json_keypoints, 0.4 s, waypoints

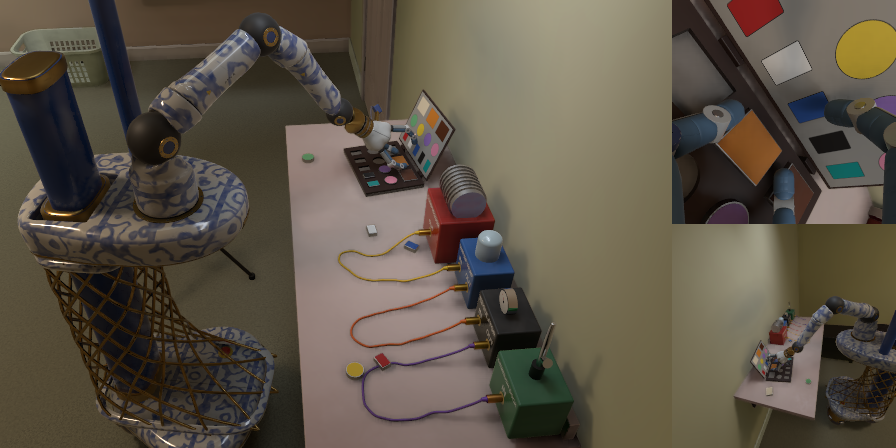R 596 437 49, 72 28 -64, 62 -68 39, 69, tips 0 -42 146, 36 21 146, -38 22 146. Base. Camera 573 -1028 1002, -9 76 -65, 99 12 0
{"arm": {"points": [509.6, 403.1, 125.8, 568.3, 467.1, 31.8, 623.0, 406.2, 66.6], "thumb": [0.0, -41.7, 146.4], "index": [36.4, 21.2, 146.1], "middle": [-37.7, 21.7, 146.2]}, "base": [0.0, 0.0, 0.000]}

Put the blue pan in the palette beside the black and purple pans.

{"arm": {"points": [499.2, 376.9, 179.6, 562.2, 436.0, 88.0, 608.7, 383.9, 117.8], "thumb": [0.0, -35.7, 146.4], "index": [31.1, 18.5, 146.2], "middle": [-31.2, 18.4, 146.2]}}
